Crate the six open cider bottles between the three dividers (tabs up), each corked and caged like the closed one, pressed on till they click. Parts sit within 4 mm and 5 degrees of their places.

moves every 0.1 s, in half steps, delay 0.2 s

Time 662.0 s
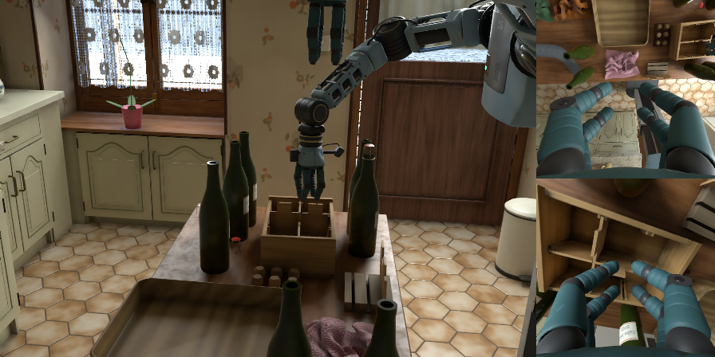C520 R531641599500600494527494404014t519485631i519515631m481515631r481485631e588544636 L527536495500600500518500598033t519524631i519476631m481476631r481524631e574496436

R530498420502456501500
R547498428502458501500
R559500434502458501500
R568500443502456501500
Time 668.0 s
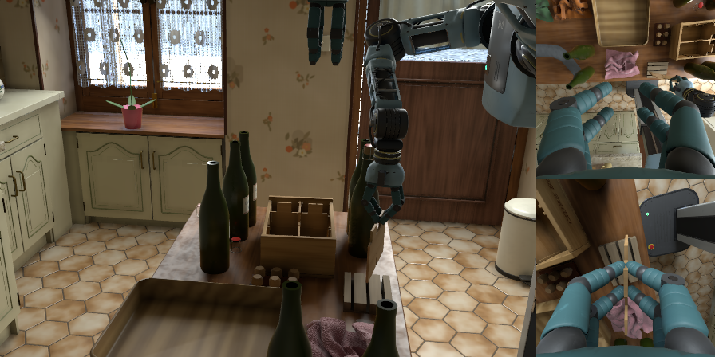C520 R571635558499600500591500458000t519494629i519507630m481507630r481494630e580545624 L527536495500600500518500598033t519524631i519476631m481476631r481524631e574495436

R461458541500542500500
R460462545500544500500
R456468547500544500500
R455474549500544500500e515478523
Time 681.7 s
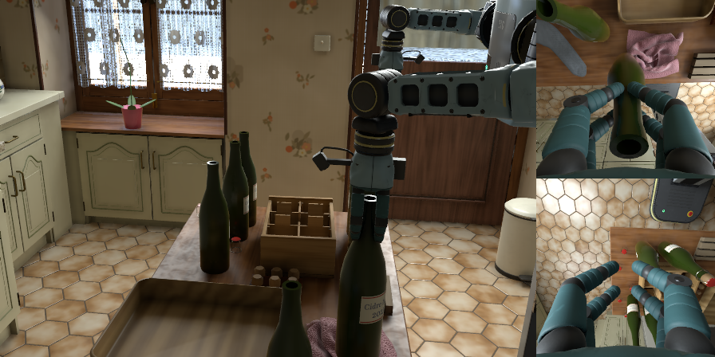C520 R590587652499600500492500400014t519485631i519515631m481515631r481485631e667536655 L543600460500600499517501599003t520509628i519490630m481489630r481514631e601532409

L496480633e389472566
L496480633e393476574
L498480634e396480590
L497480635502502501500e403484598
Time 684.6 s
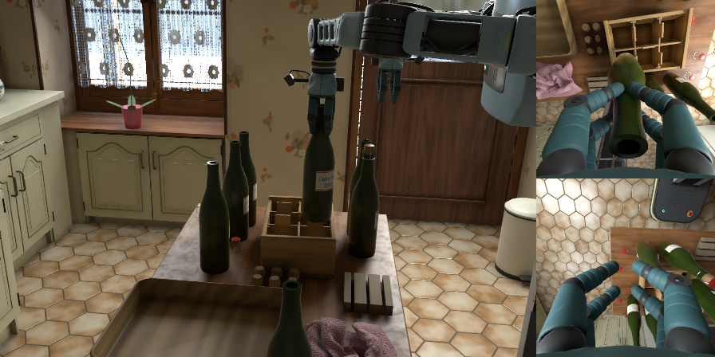C520 R590587653499600500492500400014t519485631i519515631m481515631r481485631e667536655 L536591582500600500521500598003t520509628i519490630m481489630r481514631e557527508

hold
hold
hold
L505508496
L503530495
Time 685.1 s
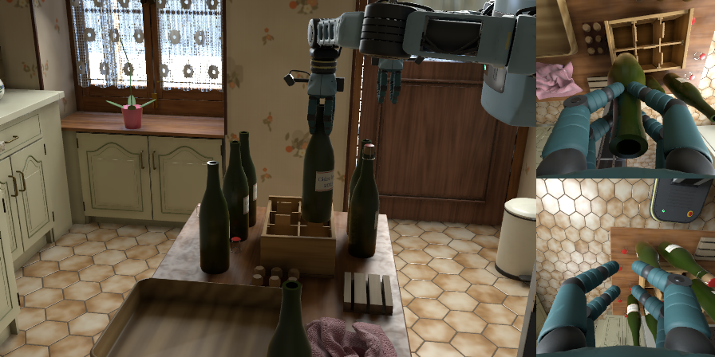C520 R590587653499600500492500400014t519485631i519515631m481515631r481485631e667536655 L536591581500600500521500598003t520509628i519490630m481489630r481514631e557527507

L505556493
L503572495
L503586495
L502590497
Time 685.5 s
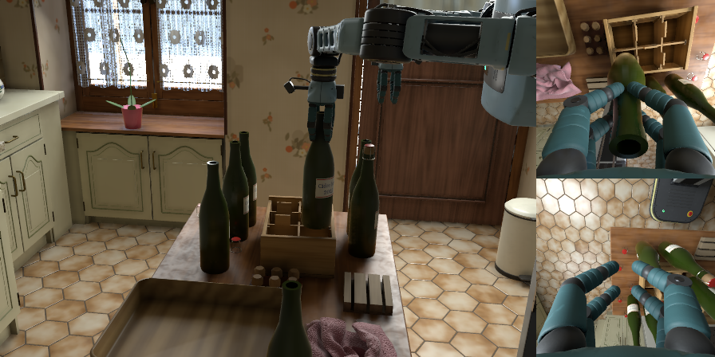C520 R590587653499600500492500400014t519485631i519515631m481515631r481485631e667536655 L536597581500600500521500598003t520509628i519490630m481490630r481514631e557530507

L503584495
L503568495
L503548495
L502530497
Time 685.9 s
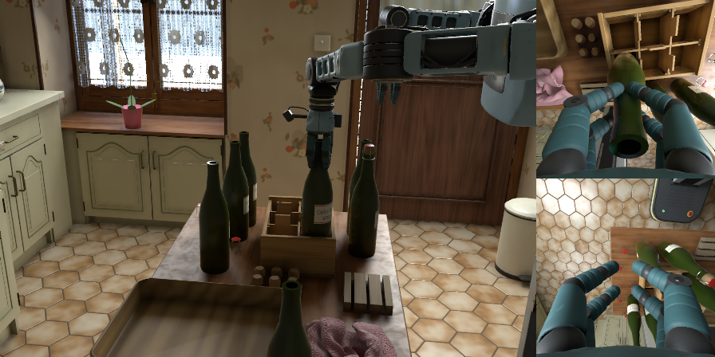C520 R590587653499600500492500400014t519485631i519515631m481515631r481485631e667536655 L536614581500600500521500598003t520509628i519490630m481489630r481514631e559540510

L504518498
L504510498
hold
L502494497
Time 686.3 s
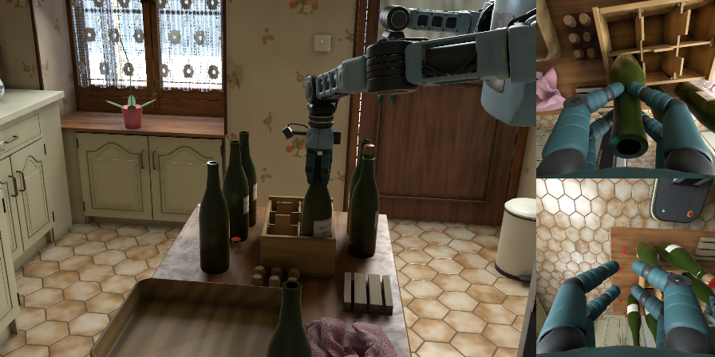C520 R590587653499600500492500400014t519485631i519515631m481515631r481485631e667536655 L536623581500600500521500598003t520509628i519490630m481489630r481514631e561544512

hold
hold
L502500497t499484492
Lt499491496i500519489m500520489r500477488
L505500496t499505501i500501498m500501498r500495497
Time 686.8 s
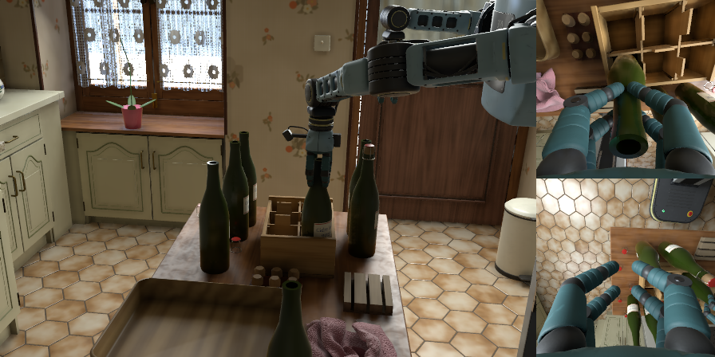C520 R590587653499600500492500400014t519485631i519515631m481515631r481485631e667536655 L536624581500600500521500598003t520509628i519490630m481490630r481514631e561545512

Lt499514502i500487501m500488501r500509500
Lt499515502i500485501m500486501r500511500
Lt499514502i500484502m500486502r500512501
Lt499506501i500489501m500492501r500506501
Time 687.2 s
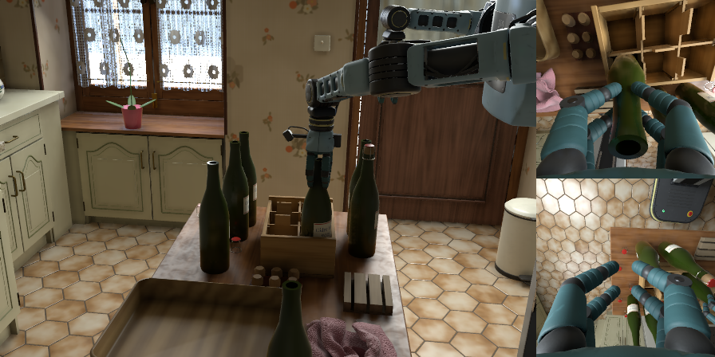C520 R590587653499600500492500400014t519485631i519515631m481515631r481485631e667536655 L536624581500600500521500598017t520518630i519484630m481484630r481517630e562545512

Lt499501500i500497500m500498500r500502500
Lt499498500i500501500
Li500503500
Lm500501500
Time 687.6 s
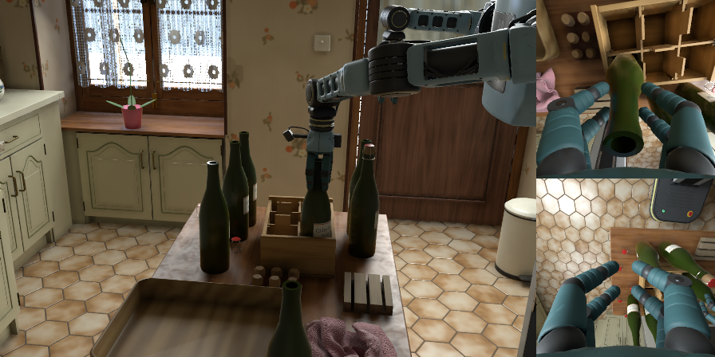C520 R590587653499600500492500400014t519485631i519515631m481515631r481485631e667536655 L536625581500600500521500598037t519526631i519473631m481474631r481525631e561545512

hold
hold
L502476497
L502452497
L502424497
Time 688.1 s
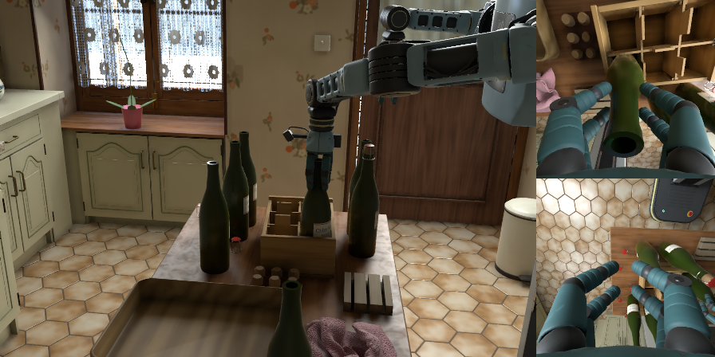C520 R590587653499600500492500400014t519485631i519515631m481515631r481485631e667536655 L536624581500600500521500598033t518524631i519475631m481475631r481525631e561545512

L502408497
L502400497
L502402497
L502418497
